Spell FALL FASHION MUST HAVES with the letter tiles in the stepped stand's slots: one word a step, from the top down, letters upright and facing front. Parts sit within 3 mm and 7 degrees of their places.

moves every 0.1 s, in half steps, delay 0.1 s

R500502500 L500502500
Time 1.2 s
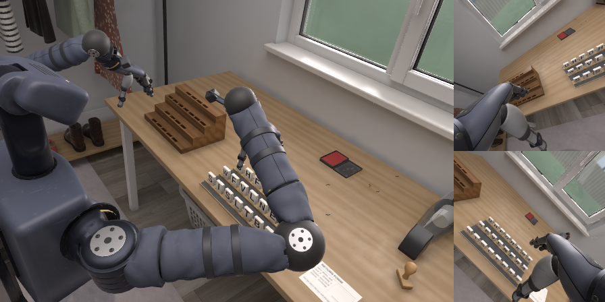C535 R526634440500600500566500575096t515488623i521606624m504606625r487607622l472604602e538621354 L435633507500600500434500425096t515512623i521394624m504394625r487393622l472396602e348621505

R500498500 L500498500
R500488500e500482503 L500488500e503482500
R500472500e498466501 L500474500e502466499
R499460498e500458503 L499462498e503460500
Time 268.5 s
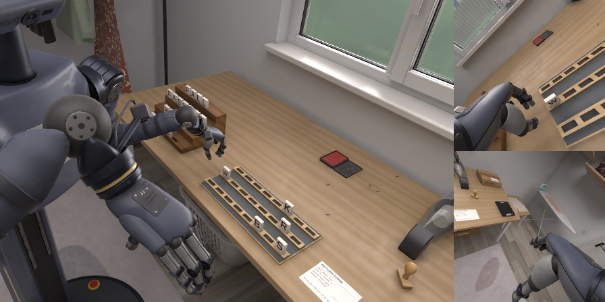C535 R484602329500600500593500463096t515488623i521606624m504606625r487607622l472604602e408589288 L503692516504600504420505440025t515473625i523433626m506433626r490459566l478461560e403675505

L562502412
L561502410
L558502410
L557500408
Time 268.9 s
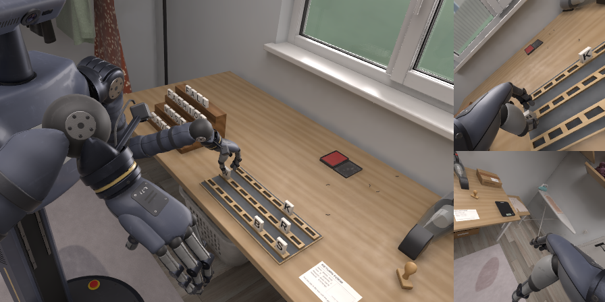C535 R484602329500600500593500463096t515488623i521606624m504606625r487607622l472604602e408589288 L516692496505600504420506440025t515473625i523433626m506433626r490459566l478461560e420680498

L556500407
L555502405500502497500
L553502406
L553500406e568492448
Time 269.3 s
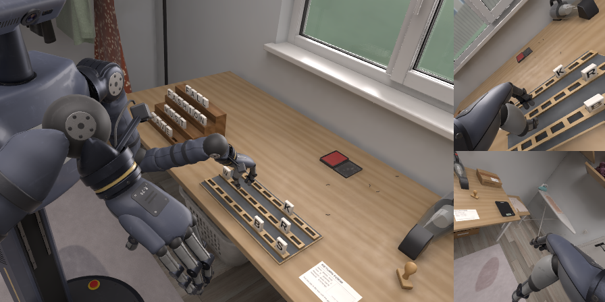C535 R484602329500600500593500463096t515488623i521606624m504606625r487607622l472604602e408589288 L528692476506600504420507441025t515473625i523433626m506433626r490459566l478461560e435682487

L553500406e571486454
L553502406e572478462
L555502405e572474462
L554500408e574470461
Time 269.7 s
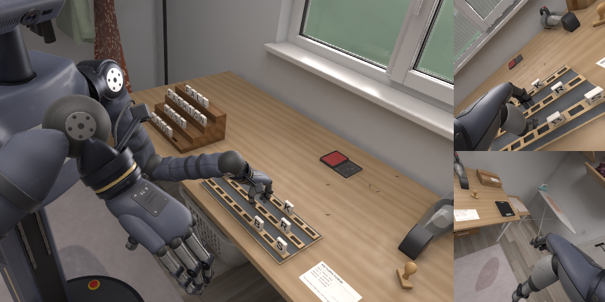C535 R484602329500600500593500463096t515488623i521606624m504606625r487607622l472604602e408589288 L539692455506600505420507441025t515473625i523433626m506433626r490459566l478461560e450680476

L553500406e570466457
L551502410e560466444
L546508423e543470442
L534514437
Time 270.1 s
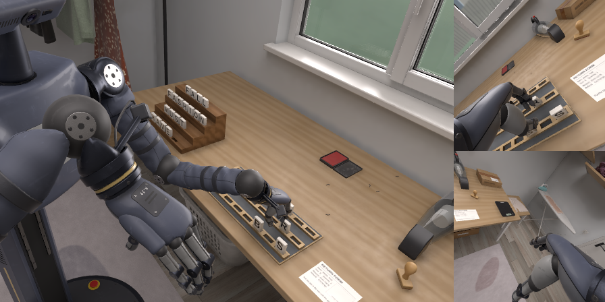C535 R484602329500600500593500463096t515488623i521606624m504606625r487607622l472604602e408589288 L550692436506600505420507441025t515473625i523433626m506433626r490459566l478461560e464673466

L522518460
L511522478
L505520493
L502516499
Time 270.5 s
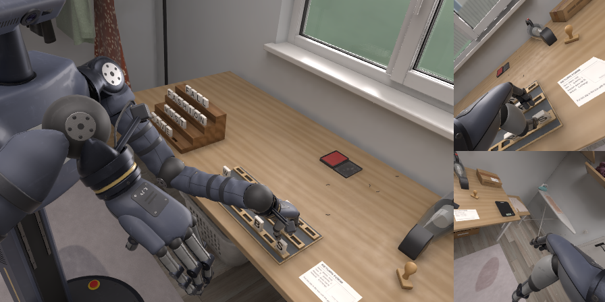C535 R484602329500600500593500463096t515488623i521606624m504606625r487607622l472604602e408589288 L555695428506600504420507441025t515473625i523433626m506433626r490459566l478461560e468669458

L500510500
hold
hold
hold
L498518501502500499500e504498512
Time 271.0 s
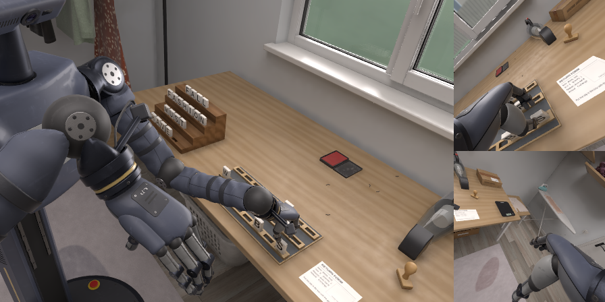C535 R484602329500600500593500463096t515488623i521606624m504606625r487607622l472604602e408589288 L555697428506600504420507441025t515473625i523433626m506433626r490459566l478461560e468670458

L498534501e508498522
L498544501e509498524
L500544500t500498500i500503500m500503500e508496519
L501536502t500495499i500503499m500503499l501500499e504496512
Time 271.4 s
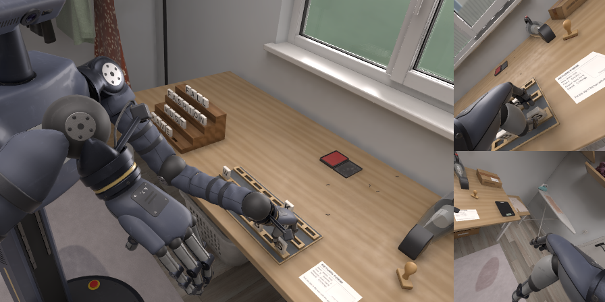C535 R484602329500600500593500463096t515488623i521606624m504606625r487607622l472604602e408589288 L554702428507600505420508441025t515473625i523433626m506433626r490459566l478461560e469670462

L500522500t500498500i500503500m500503500l501500500e501500504
hold
L500504500
L500502500t500496500i500504500m500504500
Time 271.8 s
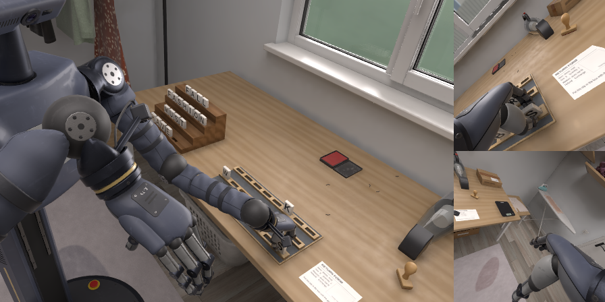C535 R484602329500600500593500463096t515488623i521606624m504606625r487607622l472604602e408589288 L554707428507600505420508441019t515470624i523436626m506436625r490459566l479461560e469669463

Lt500495500i500506500m500506500
Lt500495500i500506500
Lt500495500i500506500m500506500
Lt500499500i500502500m500506500
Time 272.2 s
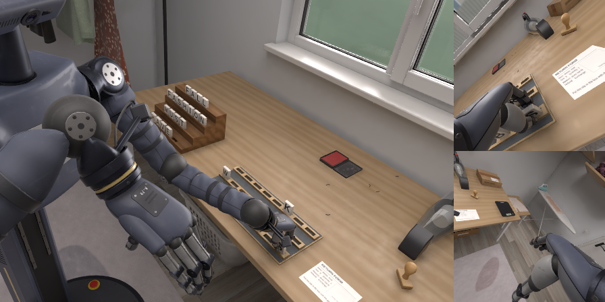C535 R484602329500600500593500463096t515488623i521606624m504606625r487607622l472604602e408589288 L554707428507600505420508441011t515466625i523441626m506441626r490459566l479461560e469669463

Lt501494498i500504498m500503498
Lt501488496i499505498m500504497r500500498l500500498
Lt502483494i499507497m500505496r500500497
Ll501500497
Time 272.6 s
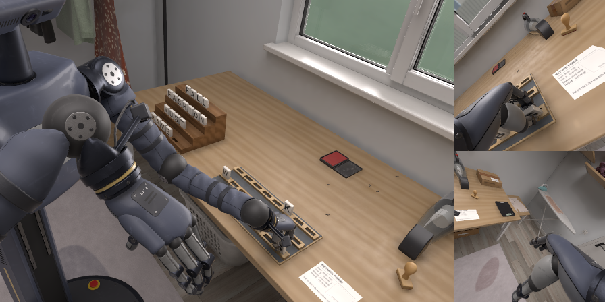C535 R484602329500600500593500463096t515488623i521606624m504606625r487607622l472604602e408589288 L554707428507600505420508441008t515466625i524443626m506443625r490459565l479461559e469669463

L500498500i498508497m499507497r500500497
L500494500t501485495r500500497l501500498
L500488500i498509497l500500498
L501484502r500500497l500500498
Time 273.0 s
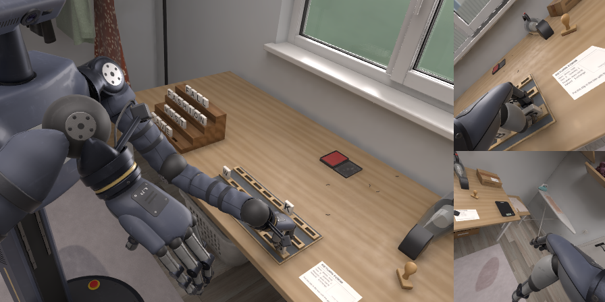C535 R484602329500600500593500463096t515488623i521606624m504606625r487607622l472604602e408589288 L554707428507600505420508441007t515465624i523443626m506442625r490459562l479461556e469669463

L501480502
L500474500r500499497l500499498
L500458500
L498442504
